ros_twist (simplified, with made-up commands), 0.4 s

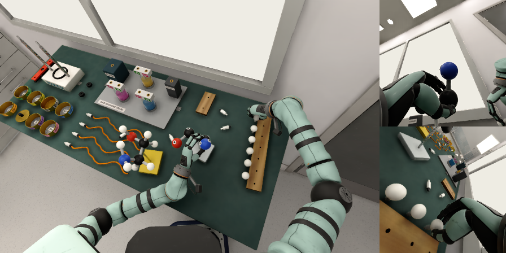R 585 -350 61, 21 -13 -97, 52 85 0, 20, tips 13 20 104, 18 53 105, 4 52 105. L 452 -121 144, 68 -70 -23, -49 -20 -85, 33, tips 12 -16 104, 18 -61 105, 4 -61 105. Base. Camera 148 -155 850, 46 10 -88, -2 -99 -13

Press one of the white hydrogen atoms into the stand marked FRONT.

right_twist: {linear: {x: 0.025, y: 0.105, z: 0.066}, angular: {x: 0.08, y: 0.00, z: -0.42}}
right_gripper: {position: 0.004}
right_thumb: {thumb_x: 0.001, thumb_y: 0.010, thumb_z: -0.003}
right_index: {index_x: -0.002, index_y: -0.009, index_z: -0.003}
right_middle: {middle_x: 0.000, middle_y: -0.005, middle_z: -0.001}
left_twist: {linear: {x: 0.000, y: 0.000, z: 0.000}, angular: {x: 0.00, y: 0.00, z: 0.00}}
left_gripper: {position: 0.018}
left_thumb: {thumb_x: 0.000, thumb_y: 0.000, thumb_z: 0.000}
left_index: {index_x: 0.000, index_y: 0.000, index_z: 0.000}
left_middle: {middle_x: 0.000, middle_y: 0.000, middle_z: 0.000}
cmd_vel: {linear: {x: 0.000, y: 0.000}, angular: {z: 0.000}}
